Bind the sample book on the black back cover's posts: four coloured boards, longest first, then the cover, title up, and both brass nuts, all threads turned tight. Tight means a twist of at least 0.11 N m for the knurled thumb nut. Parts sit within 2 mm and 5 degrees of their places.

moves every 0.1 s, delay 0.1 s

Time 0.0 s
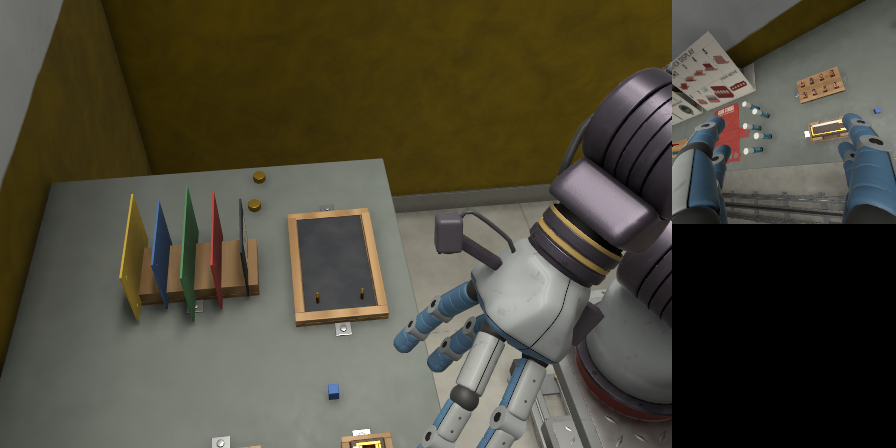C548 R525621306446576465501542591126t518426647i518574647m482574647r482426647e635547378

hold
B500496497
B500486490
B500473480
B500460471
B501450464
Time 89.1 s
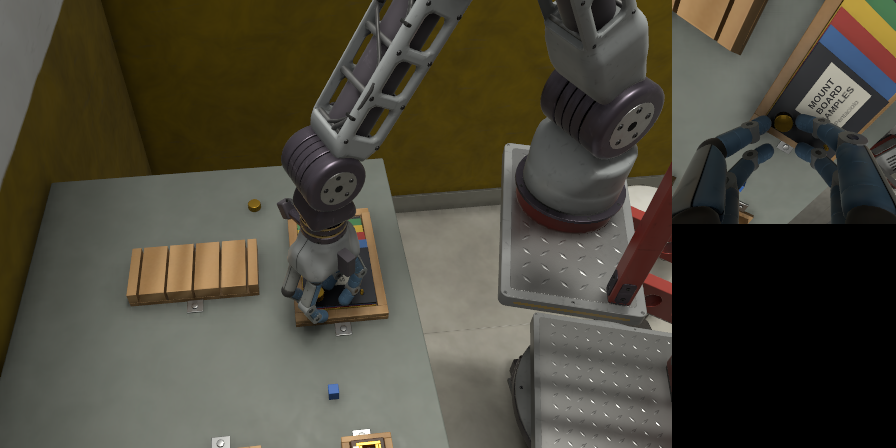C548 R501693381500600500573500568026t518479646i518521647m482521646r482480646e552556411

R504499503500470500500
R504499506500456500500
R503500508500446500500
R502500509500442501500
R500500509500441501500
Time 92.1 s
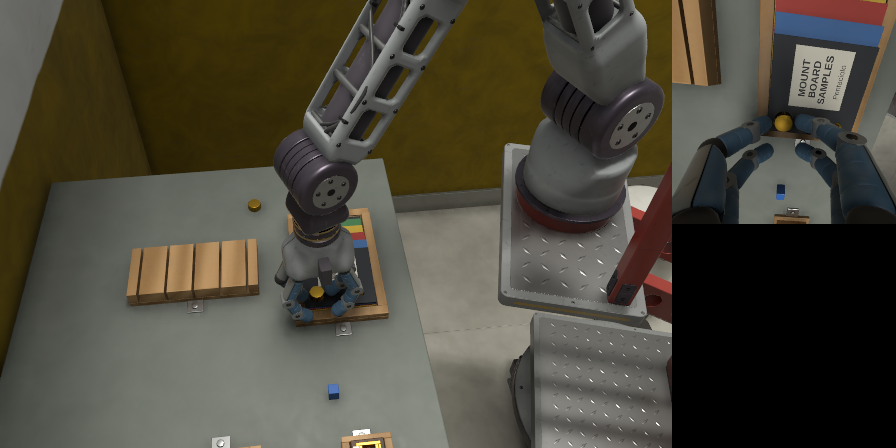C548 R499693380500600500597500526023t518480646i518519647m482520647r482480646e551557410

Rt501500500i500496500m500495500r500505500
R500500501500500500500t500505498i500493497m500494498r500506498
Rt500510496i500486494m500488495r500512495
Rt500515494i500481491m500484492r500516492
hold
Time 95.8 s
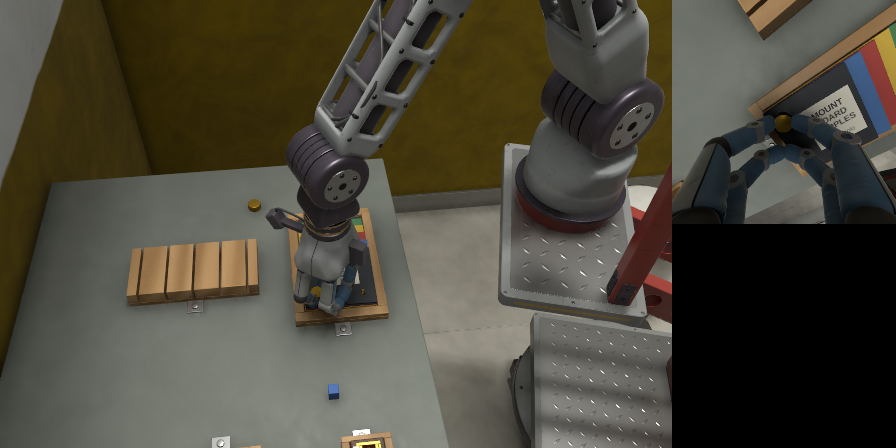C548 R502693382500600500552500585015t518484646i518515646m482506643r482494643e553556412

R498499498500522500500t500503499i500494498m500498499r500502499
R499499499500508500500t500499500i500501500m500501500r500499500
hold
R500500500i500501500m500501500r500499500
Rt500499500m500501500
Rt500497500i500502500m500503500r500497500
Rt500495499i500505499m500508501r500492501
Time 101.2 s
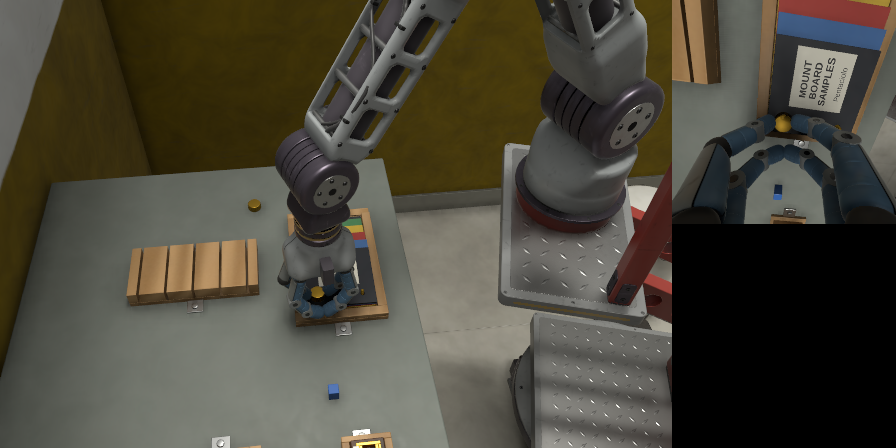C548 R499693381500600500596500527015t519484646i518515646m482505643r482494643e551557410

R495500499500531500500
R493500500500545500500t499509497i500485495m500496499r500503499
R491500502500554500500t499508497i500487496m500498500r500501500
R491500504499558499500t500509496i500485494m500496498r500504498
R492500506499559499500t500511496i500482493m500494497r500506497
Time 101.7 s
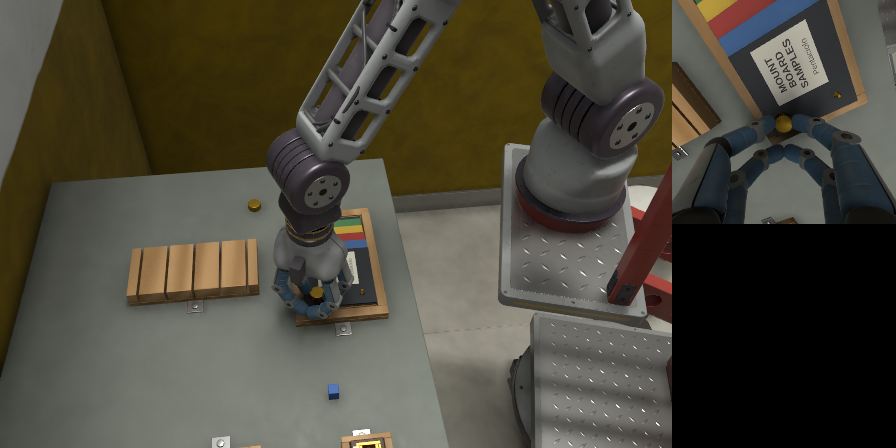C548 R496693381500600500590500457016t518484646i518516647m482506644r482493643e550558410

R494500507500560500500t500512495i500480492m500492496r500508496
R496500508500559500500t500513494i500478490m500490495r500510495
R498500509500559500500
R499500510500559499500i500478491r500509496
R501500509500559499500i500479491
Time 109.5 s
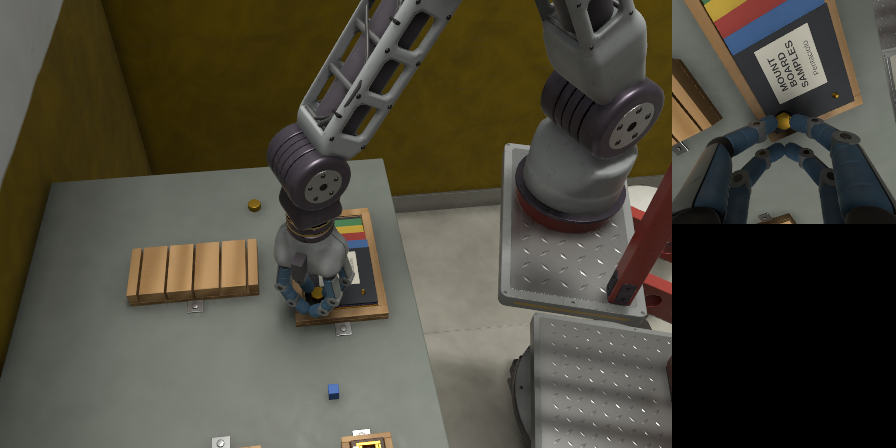C548 R497691381500600500595500469010t518487646i518513646m482507646r482494646e551557411

Rt500505498i500492497m500492496r500508496
Ri500491497m500491496r500509496
Rt500505498i500490496m500489495r500510495
R500502499t500506498i500489496m500488495r500512495
R499505498i500487495m500487494r500513494
R498509497500502500500t500508497i500486494m500486493r500514493
R496509498500514500500i500485493m500485492r500515492
R494509499499529500500t500509497i500483493m500484492r500516492
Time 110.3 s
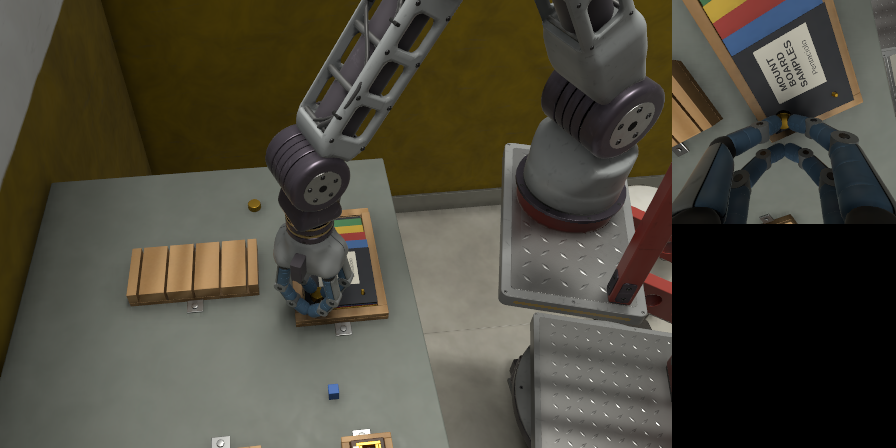C548 R496691381500600501594500466006t518491645i518512645m482506646r482495646e550557411

R492509502499543500500t500510496i500482492m500482491r500517491
R491509505499553500500i500481491m500481490r500519490
R492509507498557501500t500511495i500479491m500480489r500520489
R494508509498558501500t500512494i500478490m500479488r500521488
R496508510499559501500t500513494i500477489m500478487r500522487
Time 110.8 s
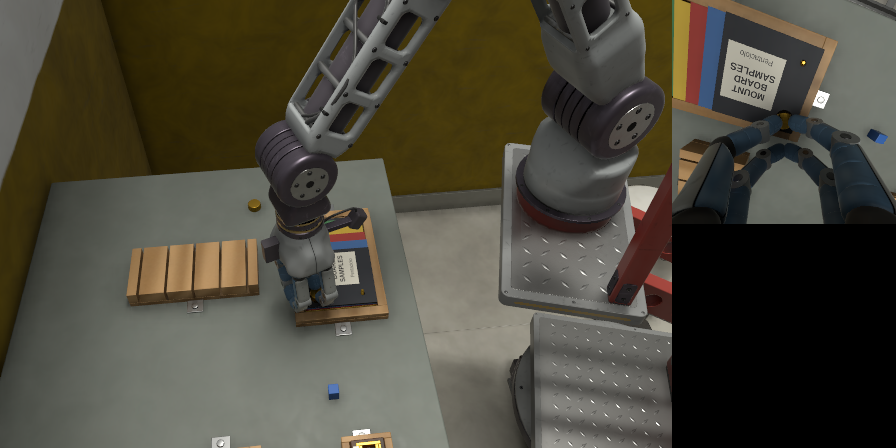C548 R494692383501600500535500406006t519491644i518513645m482505645r482495645e549558411

R498508511500559501500i500475489m500477487r500523487
R501508511500558501500t499514494i500474488m500476486r500524486
R503508510500558501500t499515493i500473487m500475485r500525485
R505508510500558501500t499516492i500472486m500474484r500526484
R507508509501558501500t500517492i500471485m500473483r500527483
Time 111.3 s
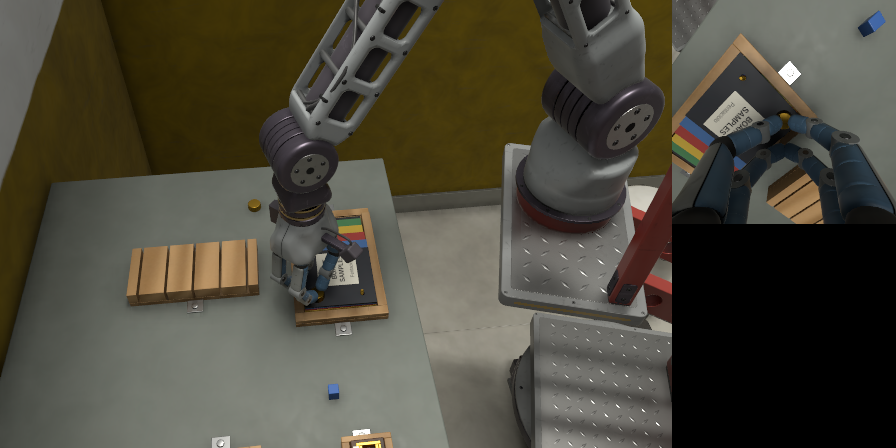C548 R494692388501600499434500425006t519491644i518513645m482505645r482495645e549557414

R509508508501558500500t500518491i500470484m500472482r500528482
R511508506501558500500t500518490i500469483m500471481r500529481
R512508503501559499500t500519490i500468482m500470480r500530480
R512508501502559499500t500520489i500467481m500469479r500531479
R512508498502558498500i500466480m500468478r500532478
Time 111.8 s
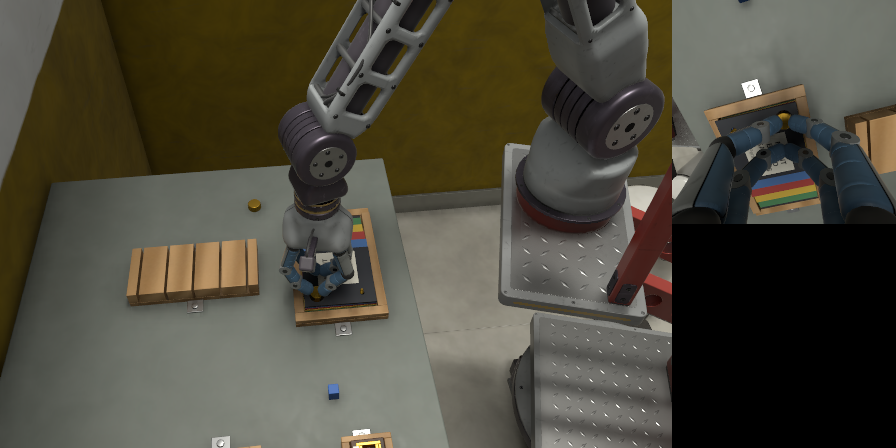C548 R499692389499600498402500522005t519491644i518513645m482505645r482496645e552555416

R512508496501558498500t500521488i500465479m500467477r500533477
R511508494501558498500t500522487i500464478m500466476r500534476
R510508493501558497500t500523487i500463477m500465475r500534475
R508508491501558497500t500524486i500462476m500464474r500535474
R506508490500559497500i500461475m500463473r500536473
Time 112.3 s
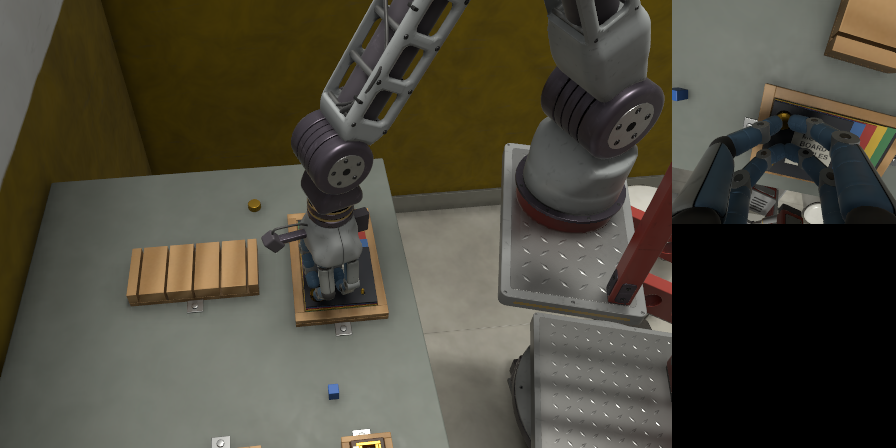C548 R502692386498600499471501596005t518491644i518513645m482505645r482496645e555554415

R503508490500559497500t500525485i500460474m500463472r500537472
R500508490500557497500
R499508491499549497500
R499508492499539498500
R500508495499523498500
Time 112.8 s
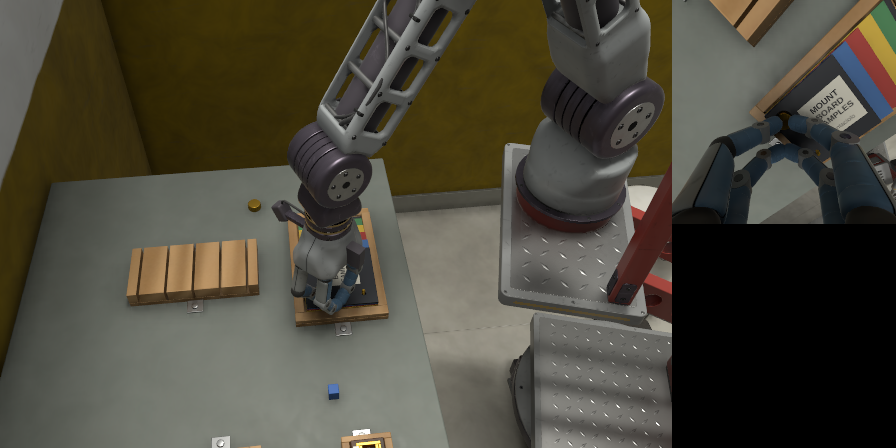C548 R501692382499600500563501577006t518491644i518513645m482505645r482496645e554555412

hold
hold
R502507497t501525485r500536472
R502505497t501518490i500469483m500472482r500527482
R502500497t501505498i500487495m500492495r500507495
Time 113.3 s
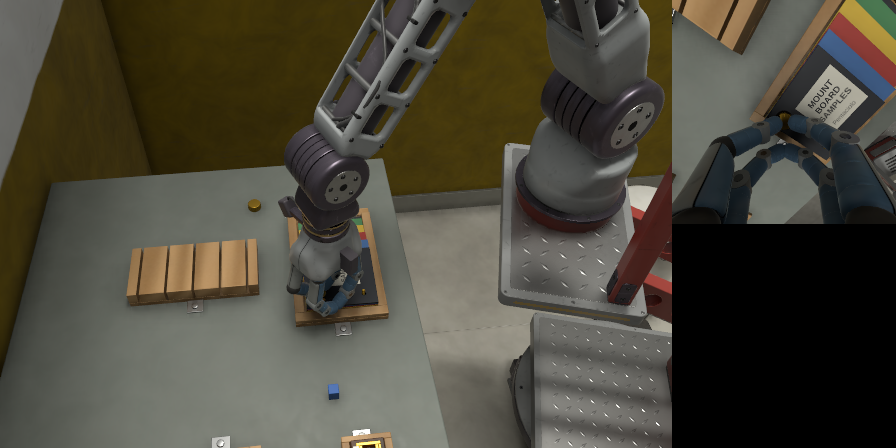C548 R501692381499600501573500569005t518491644i518513645m482505645r482496645e553556411

R502495498499500499500t500496502i500499501m500507501r500493501
R500488501499497500500t500491502i500505501m500512501r500488501
R497483505499492500500t500486503i500512502m500514502r500485502
R492483513499483500500t500488501i500513501m500514501r500486501
R488487519500474500500
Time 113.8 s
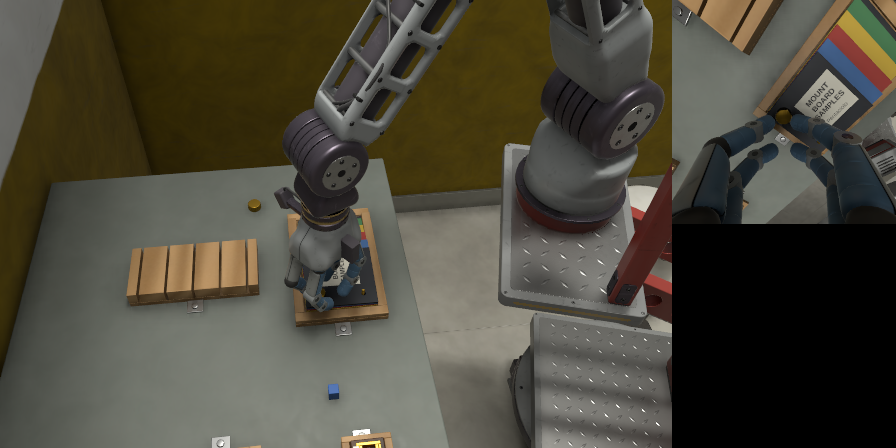C548 R501686382500600500566501575021t518481647i518518646m482517646r482483646e556554413

R485492526500465500500r500495500
R482497529500457500500
R481499531501452500500
R482500531501450501500
R482500531500450501500
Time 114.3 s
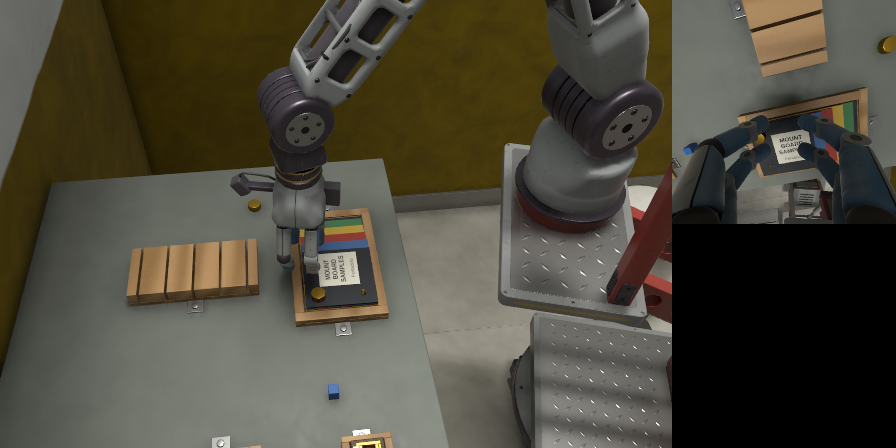C548 R492683397500600500499500600032t518476647i518524646m482524647r482476647e554553420

R482501530500450500500
R482501530501450500500
R482500530501450501500
R482500531501450501500
R482500531500450501500
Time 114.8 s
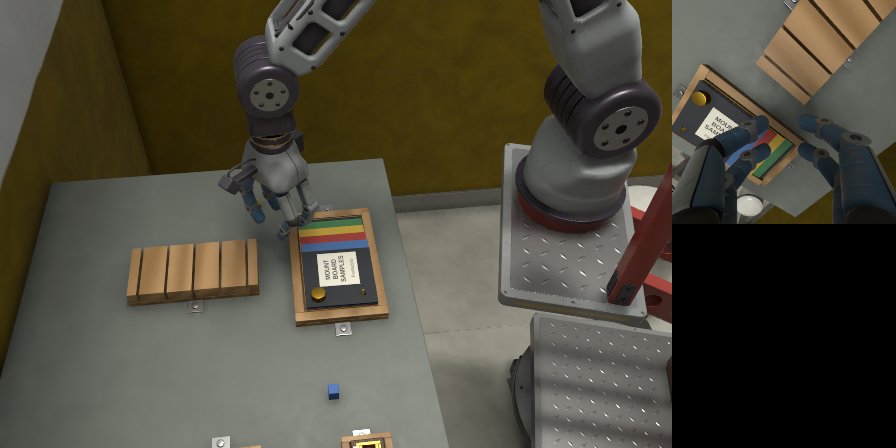C548 R482683413500600500419500559032t518476647i518524646m482524647r482476647e549555427

R482501530500450500500
R482502530501450500500
R483505529501451501500
R483507528500454501500
R485509525500461500500
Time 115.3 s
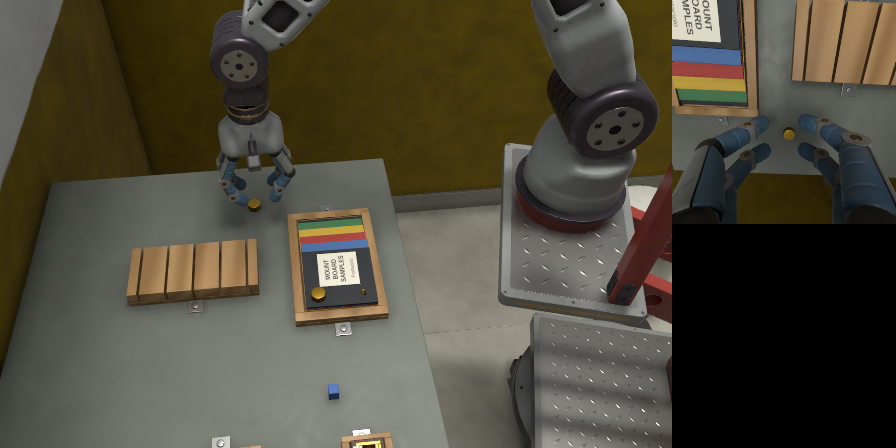C548 R472685429500600500404500472032t518476647i518524646m482524647r482476647e543558433

R487510521501470500500
R491509515501480501500
R494507510500489500500
R497503505500495500500
hold
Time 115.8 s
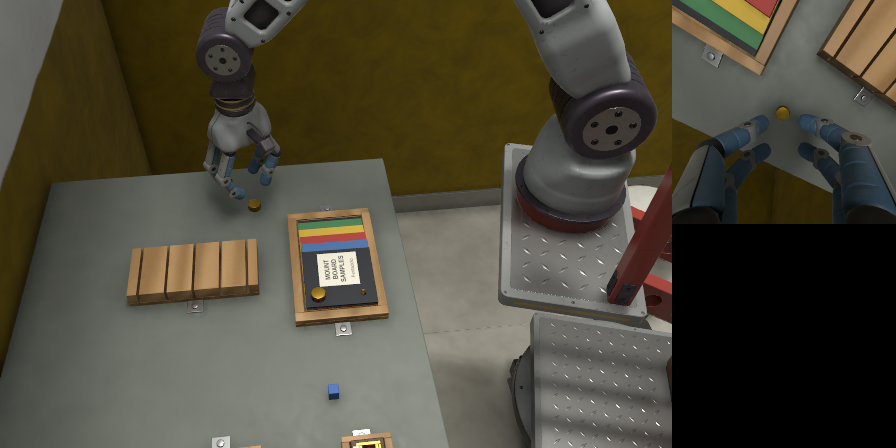C548 R466689438501600499423500436032t518476647i518524646m482524647r482476647e536562438

hold
hold
R500503500
R500507500
R500513501
R500517502
